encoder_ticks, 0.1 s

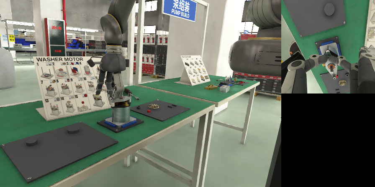R joints -23 44 -22 109 20 38 9, 573 40 122, 0 0 -100, 79 -61 0, 2, tips 0 -14 159, 30 105 172, 0 11 161, -30 104 172. Torso joints 880. Base. Camera 184 688 328, 37 -90 -24, -92 -39 5
1789,2551,1794,3287,2272,2479,2146,2,0,-14,159,30,105,172,0,11,161,-30,104,172,880,0,0,2048

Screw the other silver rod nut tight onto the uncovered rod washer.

1741,2567,1733,3288,2342,2500,2275,0,0,4,145,30,108,171,0,-19,139,-30,101,174,880,0,0,2048
